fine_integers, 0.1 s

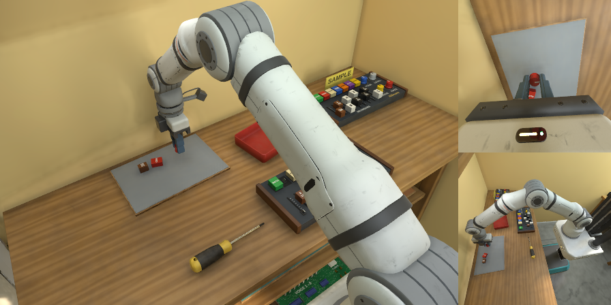R 734 1 909, 1 0 -100, -100 5 -1, 20. Base. Camera 3 267 1541, 65 -38 -66, -55 -83 -6
73405,89,90898,-21565,22755,-61,2033,0,0,0

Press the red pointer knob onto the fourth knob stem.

70081,-3646,92765,-24689,19315,-43,31,11,-7,5
